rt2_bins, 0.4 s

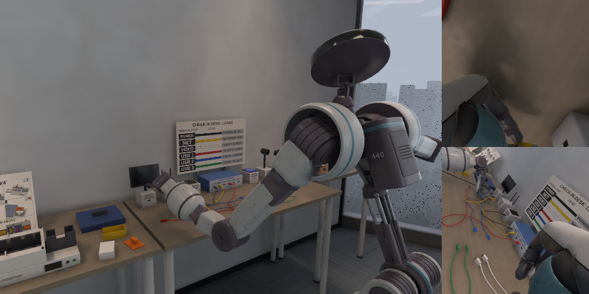R 588 -493 1091, 15 10 -98, 61 78 17, 9, tips 24 37 133, 26 79 135, 9 54 93. L 891 265 858, 72 -68 -15, 28 9 96, 0, tips 22 -43 153, 25 -69 155, 9 -55 78. Base. Camera -472 917 1425, 81 -55 -18, -56 -83 0

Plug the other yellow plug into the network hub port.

0 128 128 128 128 128 128 235 128 128 128 128 128 128 128 128 128 131 127 127 126 129 128 255 128 139 134 126 116 134 128 127 127 128 128 128
